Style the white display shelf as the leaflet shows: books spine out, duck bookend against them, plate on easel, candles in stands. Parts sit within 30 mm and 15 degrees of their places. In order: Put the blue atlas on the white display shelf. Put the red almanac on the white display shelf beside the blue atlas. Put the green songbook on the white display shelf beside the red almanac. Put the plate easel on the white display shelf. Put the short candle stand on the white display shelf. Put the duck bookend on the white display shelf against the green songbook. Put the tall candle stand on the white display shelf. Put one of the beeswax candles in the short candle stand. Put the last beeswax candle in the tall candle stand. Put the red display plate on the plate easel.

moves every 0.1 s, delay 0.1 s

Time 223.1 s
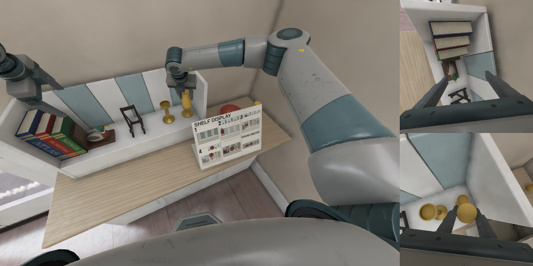C553 R482618403506591541599500487049e559541351 L360588360478590537472457586112e339561265

R499513528
R501506516
hold
R502500502
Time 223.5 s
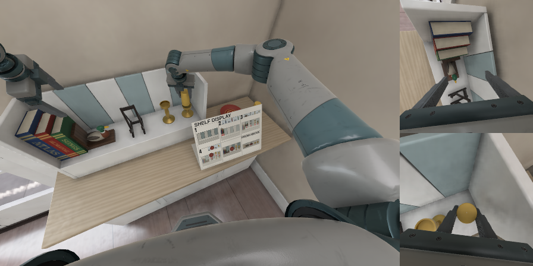C553 R480624414505591541599500487049e553546351 L360588360478590537472457586112e339561265

R502499500
hold
hold
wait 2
R503498499e497499500
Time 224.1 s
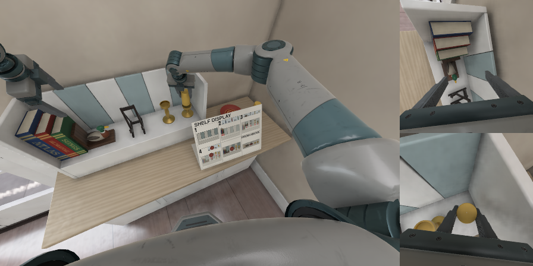C553 R480624415505591542599500487049e553546351 L360588360478590537472457586112e339561265

R504498499e498498500
hold
hold
hold
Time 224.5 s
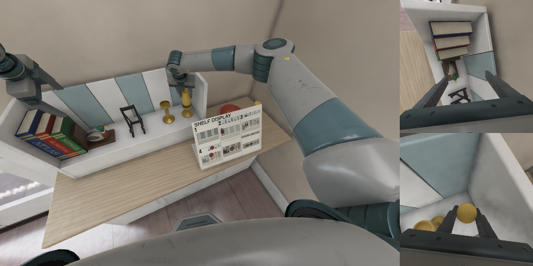C553 R481624415505591542599500487049e554545351 L360588360478590537472457586112e339561265

hold
R501499499
R501500499
R501502499
R501503499501500499500
R501504498
R501504498
